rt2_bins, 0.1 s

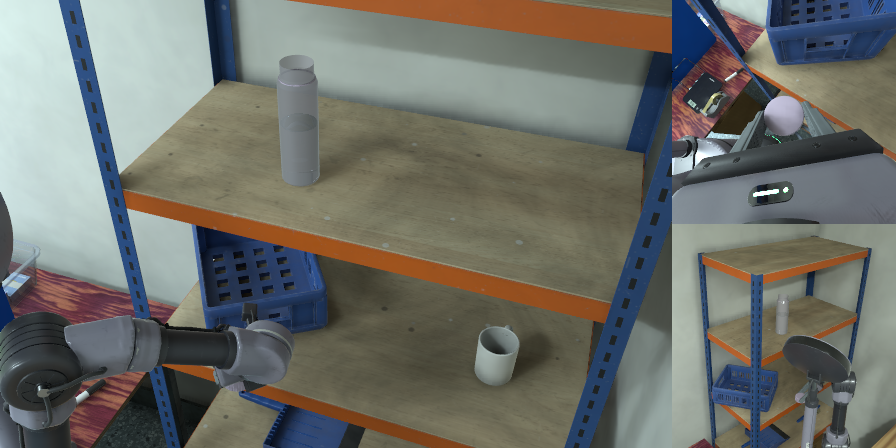R 362 147 122, -4 61 -79, 100 3 -2, 61. Camera 162 -725 1150, 33 72 -62, 91 -42 0

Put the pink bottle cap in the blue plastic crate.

0 128 128 123 128 128 128 137
